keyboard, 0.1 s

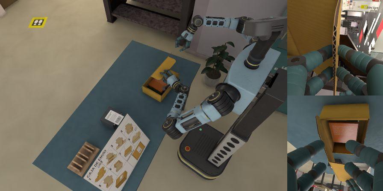R 228 1075 1106, -48 83 -28, 70 18 -69, 28, tips 19 -22 131, 19 22 131, -19 22 131, -19 -21 131. L 98 1105 893, -53 14 83, -12 -99 9, 0, tips 18 9 131, 19 -5 130, -19 -6 131, -19 8 130. Base. Camera 2121, -3 84 54, 100 4 0

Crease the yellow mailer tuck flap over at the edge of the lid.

L> d1 r5 s2 k3 l3
